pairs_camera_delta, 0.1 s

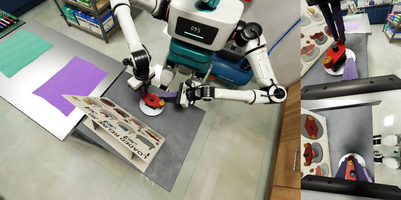R -38 -35 747, 0 45 89, 71 -63 32, 25. L 60 -20 800, -81 5 58, 26 -86 43, 0. Base. Camera 736, 0 -45 -89

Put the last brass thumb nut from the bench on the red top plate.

R: position x=-1 y=+1 z=+2 rotation rx=+0.0 ry=-0.1 rz=-0.2 grip=+15 | L: position x=+0 y=+2 z=+2 rotation rx=+0.0 ry=+0.4 rz=-0.2 grip=+1 | base forward=+0 left=+0 turn_left=+0.0
